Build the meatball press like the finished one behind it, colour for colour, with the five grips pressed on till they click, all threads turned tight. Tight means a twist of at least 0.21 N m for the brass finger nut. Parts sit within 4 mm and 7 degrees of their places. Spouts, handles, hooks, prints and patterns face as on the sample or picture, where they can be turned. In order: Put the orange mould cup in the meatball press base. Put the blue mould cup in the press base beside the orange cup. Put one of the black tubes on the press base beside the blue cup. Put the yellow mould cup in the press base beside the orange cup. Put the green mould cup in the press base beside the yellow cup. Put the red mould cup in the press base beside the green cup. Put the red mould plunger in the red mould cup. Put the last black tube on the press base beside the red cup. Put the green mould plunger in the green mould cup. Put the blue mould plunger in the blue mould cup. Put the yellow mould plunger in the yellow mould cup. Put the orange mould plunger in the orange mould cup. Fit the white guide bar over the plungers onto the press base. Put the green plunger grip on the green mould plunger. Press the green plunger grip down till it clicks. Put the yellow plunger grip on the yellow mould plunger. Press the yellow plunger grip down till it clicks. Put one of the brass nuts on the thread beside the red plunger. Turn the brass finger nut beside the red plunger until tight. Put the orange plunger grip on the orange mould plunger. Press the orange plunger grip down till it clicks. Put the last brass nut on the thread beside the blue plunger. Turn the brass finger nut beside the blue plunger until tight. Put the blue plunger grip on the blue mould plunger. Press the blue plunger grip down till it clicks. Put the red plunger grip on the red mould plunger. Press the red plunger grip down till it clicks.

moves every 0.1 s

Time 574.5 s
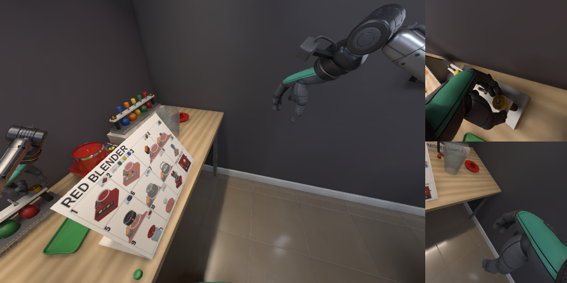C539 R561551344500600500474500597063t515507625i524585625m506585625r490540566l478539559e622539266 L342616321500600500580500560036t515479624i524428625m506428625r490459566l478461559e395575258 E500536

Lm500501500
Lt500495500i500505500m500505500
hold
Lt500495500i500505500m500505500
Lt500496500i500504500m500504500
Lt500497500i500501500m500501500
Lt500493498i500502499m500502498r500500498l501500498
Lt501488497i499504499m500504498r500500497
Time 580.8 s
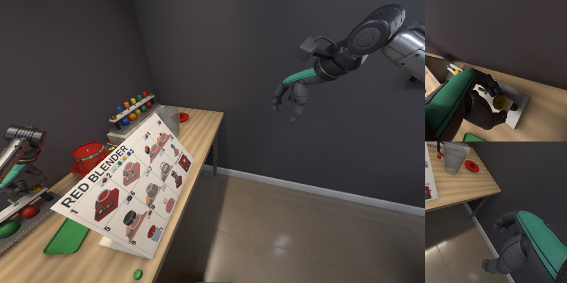C539 R561551344500600500474500597063t515507625i524585625m506585625r490540566l478539559e622539266 L342616321501600501580499560036t515479624i524428625m507428625r490460566l478461559e393573256 E500536

L500500500
Lt500497500i500504500m500503500
Lt500495500i500505500m500505500
Li500505500m500505500
Lt500496500i500505500m500505500
Lt500496500
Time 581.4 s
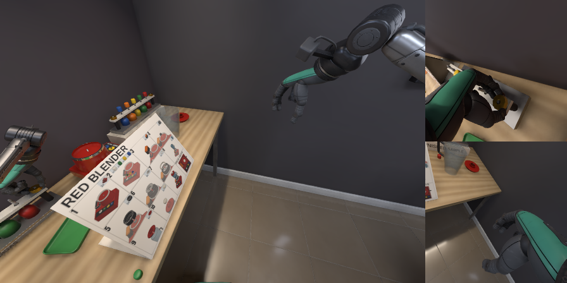C539 R561551344500600500474500597063t515507625i524585625m506585625r490540566l478539559e622539266 L342616321500600501580499560025t515474625i524434626m507434626r490460566l478461559e393573256 E500536

Lt500497499i500502499m500501499
Lt501491497i499504498m500504498r500500498l501499498
Lt501485496i499507498m499507498r500500497
L500499500500502500500t501484496i499508498m499507498l501500497
L500499500500508501500i499509498r500500497l500500498
L499499499500517501500t501484496m500507497r500500497l500500498
L499499499500528501500r500500497l500500498e484497468
